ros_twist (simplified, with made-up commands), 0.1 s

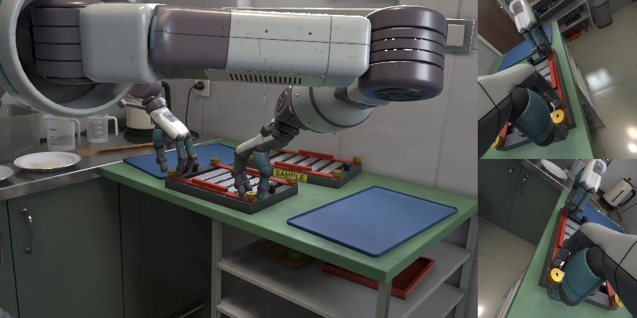R 568 -127 59, 0 0 -100, 3 100 0, 35, tips 21 30 153, 30 86 155, 6 86 154. L 538 158 59, -1 0 -100, -25 97 0, 35, tips 22 -30 153, 30 -86 154, 6 -86 154. Base. Camera -315 -945 477, 69 67 -27, 71 -71 2

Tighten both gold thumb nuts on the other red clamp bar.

right_twist: {linear: {x: -0.002, y: 0.007, z: 0.000}, angular: {x: -0.03, y: -0.01, z: 1.05}}
right_gripper: {position: 0.035}
right_thumb: {thumb_x: 0.000, thumb_y: 0.000, thumb_z: 0.000}
right_index: {index_x: 0.000, index_y: 0.000, index_z: 0.000}
right_middle: {middle_x: 0.000, middle_y: 0.000, middle_z: 0.000}
left_twist: {linear: {x: 0.000, y: 0.000, z: 0.000}, angular: {x: 0.02, y: 0.02, z: 1.02}}
left_gripper: {position: 0.036}
left_thumb: {thumb_x: 0.000, thumb_y: 0.000, thumb_z: 0.000}
left_index: {index_x: 0.000, index_y: 0.000, index_z: 0.000}
left_middle: {middle_x: 0.000, middle_y: 0.000, middle_z: 0.000}
cmd_vel: {linear: {x: 0.000, y: 0.000}, angular: {z: 0.00}}
